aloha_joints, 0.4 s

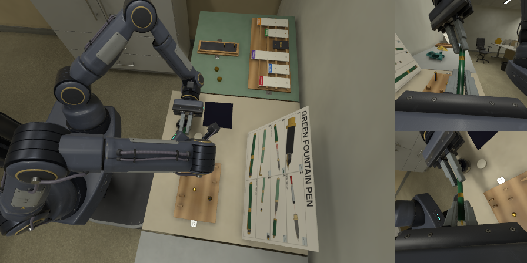R joints -41 54 -34 73 38 83 125, 458 64 210, -37 42 -83, 77 -37 -53, 13. L joints 27 52 3 97 57 84 29, 452 132 165, 1 -100 0, -100 -1 0, 13. Torso joints 528. Base. Camera 575 -185 895, -9 40 -91, 99 14 -4
[0.479, 0.899, 0.056, 1.687, 0.999, 1.461, 0.513, 0.11, -0.723, 0.937, -0.587, 1.282, 0.668, 1.448, 2.182, 0.12, 0.528, 0.000, 0.000, 0.000]

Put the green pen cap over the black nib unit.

[0.477, 0.900, 0.058, 1.689, 1.001, 1.459, 0.512, 0.07, -0.722, 0.930, -0.588, 1.287, 0.666, 1.450, 2.179, 0.08, 0.528, 0.000, 0.000, 0.000]
